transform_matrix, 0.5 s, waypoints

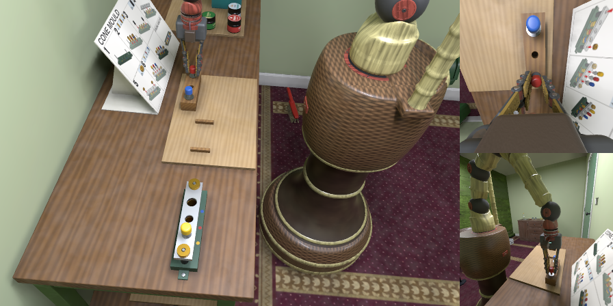R 590 -118 87, 1 0 -100, 100 -5 1, 23. Base. Camera 487 881 835, -3 -64 -77, -100 -1 5
matrix: 0.051 0.999 0.010 0.590 0.999 -0.051 -0.001 -0.118 0.000 0.010 -1.000 0.087; gripper: 0.023
base: 0.000 0.000 0.000

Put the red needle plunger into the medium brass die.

matrix: 0.051 0.999 0.010 0.588 0.999 -0.051 -0.001 -0.106 0.000 0.010 -1.000 0.159; gripper: 0.014
